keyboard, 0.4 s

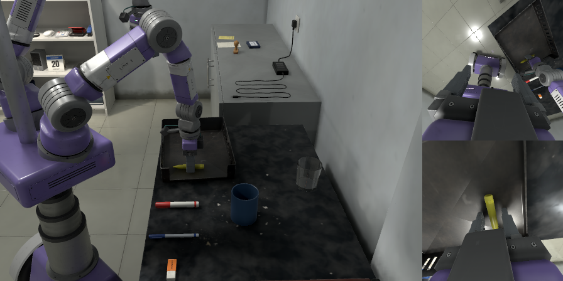R -70 786 1109, 0 100 0, 3 0 -100, 40. L -231 435 1320, 0 100 0, 73 0 -69, 94. Camera 805, 0 52 85, 100 0 0

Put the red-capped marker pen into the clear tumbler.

R> r20
